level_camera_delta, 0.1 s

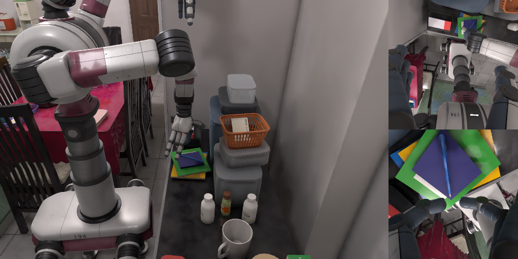R -43 641 929, -2 100 -5, -45 -5 -89, 17, tips 0 -19 128, 23 99 132, 0 16 131, -23 100 132. L -22 153 1043, 0 100 0, 11 0 -99, 126, tips 0 76 145, 23 -74 147, 0 -74 147, -23 -74 147. Camera 734, 0 52 86, 100 0 0

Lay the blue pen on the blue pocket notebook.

R495474500500500500501t500500500i500504496m500500500r500503497 L500500500
